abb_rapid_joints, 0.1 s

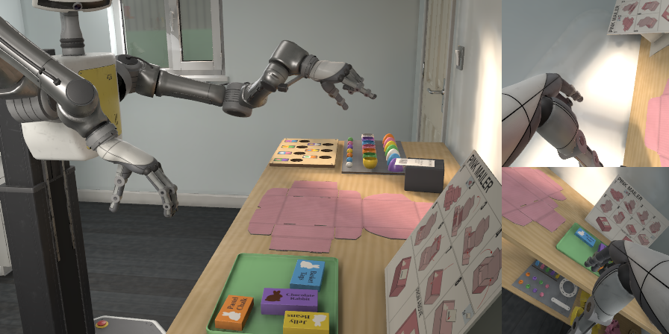R joints 5 133 -32 127 -93 14 -139, 420 -436 993, 0 0 -100, 100 0 0, 104, tips 9 -10 133, 25 112 135, 7 113 135, -11 113 131. L joints 68 29 -45 89 21 -61 14, 841 42 1132, 66 17 -73, -61 69 -39, 74, tips 9 10 133, 17 -112 134, 7 -47 80, -11 -44 71. Torso joints 691. Base. Camera 834 -1344 1347, -20 94 -28, 98 20 -3
T_ROB_R: MoveAbsJ [5.4,133.2,-32.5,126.9,-93.1,14.3,-139.2], vmax, fine, tool0;
T_ROB_R: g_MoveTo 103.7;
T_ROB_R: Set_thumb [8.8,-10.0,133.1];
T_ROB_R: Set_index [24.9,112.2,134.9];
T_ROB_R: Set_middle [6.5,112.7,135.3];
T_ROB_R: Set_ring [-11.4,113.1,131.4];
T_ROB_L: MoveAbsJ [67.9,29.4,-45.4,89.5,21.1,-61.0,13.7], vmax, fine, tool0;
T_ROB_L: g_MoveTo 73.5;
T_ROB_L: Set_thumb [8.7,10.2,133.0];
T_ROB_L: Set_index [16.9,-112.3,134.1];
T_ROB_L: Set_middle [6.8,-46.9,80.0];
T_ROB_L: Set_ring [-10.6,-43.7,71.2];
Set_torso [691.3];
Set_base [0.0,0.0,0.0];

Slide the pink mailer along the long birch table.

T_ROB_R: MoveAbsJ [5.3,133.1,-32.3,126.9,-93.4,14.5,-138.8], vmax, fine, tool0;
T_ROB_L: MoveAbsJ [66.9,28.7,-38.9,89.0,24.9,-76.8,25.0], vmax, fine, tool0;
T_ROB_L: g_MoveTo 73.9;
T_ROB_L: Set_thumb [8.8,9.9,133.1];
T_ROB_L: Set_index [17.4,-112.5,134.8];
T_ROB_L: Set_ring [-10.6,-43.7,71.1];
Set_base [0.0,0.2,0.0];
